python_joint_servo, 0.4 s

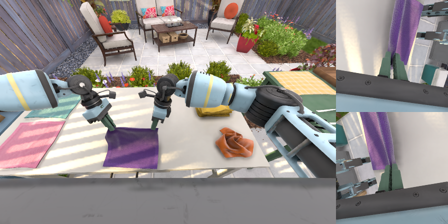R joints 98 11 -88 83 -80 75 -18, 434 65 914, -28 32 -90, 95 1 -30, 3. L joints 117 54 -114 99 -62 72 -52, 432 255 912, -30 -32 -90, -95 2 31, 8. Torso joints 454. Base. Head 0 52. Camera 161 0 1362, 62 0 -78, 0 -100 0
right.servo_j([1.718, 0.191, -1.544, 1.455, -1.389, 1.311, -0.320])
right.gripper.move(0.003)
left.servo_j([2.046, 0.935, -1.998, 1.734, -1.082, 1.250, -0.912])
left.gripper.move(0.008)
torso.move(0.454)
base.move(0.000, 0.000, 0.000)
head.move(-0.001, 0.899)

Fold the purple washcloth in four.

right.servo_j([1.714, 0.142, -1.554, 1.288, -1.439, 1.288, -0.451])
right.gripper.move(0.004)
left.servo_j([2.011, 0.850, -2.000, 1.580, -1.093, 1.186, -1.003])
left.gripper.move(0.005)
head.move(0.001, 0.898)
